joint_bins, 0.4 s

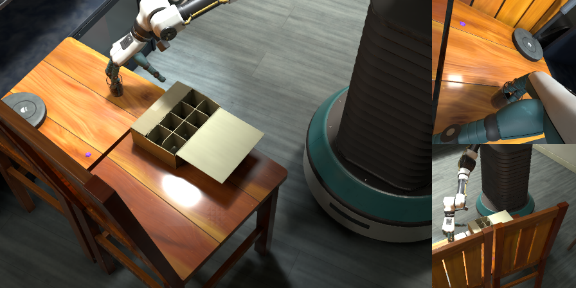R joints 31 42 44 42 -36 0, 478 -658 501, -1 0 -100, 87 -50 -1, 96, tips 86 -27 90, 21 99 126, 2 82 127, -10 40 67, -21 38 63. Torso joints 159. Camera 1179 207 1695, -45 -36 -82, -61 79 -2

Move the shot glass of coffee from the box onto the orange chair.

126 129 131 128 128 130 255 128 128 128 128 128 128 128 128 128 128 128 128 128 128 128 128
